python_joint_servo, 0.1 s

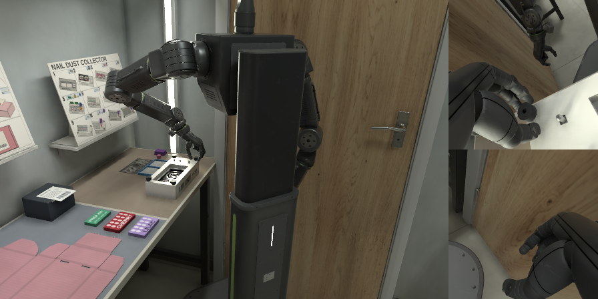R joints -19 16 -39 45 -79 -20 145, 124 -212 525, -13 22 -97, 89 -41 -22, 22, tips 12 15 104, 13 64 105, 5 37 62, -9 34 55, -18 33 49. L joints 68 30 -113 94 106 -41 -74, 358 40 836, 2 2 -100, 52 85 2, 22, tips 12 -23 104, 21 -58 106, 4 -58 106, -8 -36 47, -18 -35 43. Torso joints 829. Base. Camera -882 587 1400, 81 -46 -36, -48 -88 2
right.servo_j([-0.324, 0.271, -0.674, 0.790, -1.375, -0.347, 2.523])
right.gripper.move(0.022)
right.move_thumb(0.012, 0.015, 0.104)
right.move_index(0.013, 0.064, 0.105)
right.move_middle(0.005, 0.037, 0.062)
right.move_ring(-0.009, 0.034, 0.055)
right.move_little(-0.018, 0.033, 0.049)
left.servo_j([1.191, 0.522, -1.974, 1.634, 1.854, -0.708, -1.298])
left.gripper.move(0.022)
left.move_thumb(0.012, -0.023, 0.104)
left.move_index(0.021, -0.058, 0.106)
left.move_middle(0.004, -0.058, 0.106)
left.move_ring(-0.008, -0.036, 0.047)
left.move_little(-0.018, -0.035, 0.043)
torso.move(0.829)
base.move(0.000, 0.000, 0.000)

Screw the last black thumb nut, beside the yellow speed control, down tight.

right.servo_j([-0.330, 0.274, -0.668, 0.803, -1.358, -0.346, 2.499])
right.move_index(0.012, 0.064, 0.105)
right.move_middle(0.005, 0.036, 0.062)
right.move_little(-0.018, 0.034, 0.049)
left.servo_j([1.207, 0.620, -2.058, 1.821, 1.300, -0.389, -0.389])
left.gripper.move(0.023)
left.move_thumb(0.012, -0.024, 0.104)
left.move_index(0.020, -0.057, 0.106)
left.move_middle(0.004, -0.058, 0.105)
torso.move(0.828)
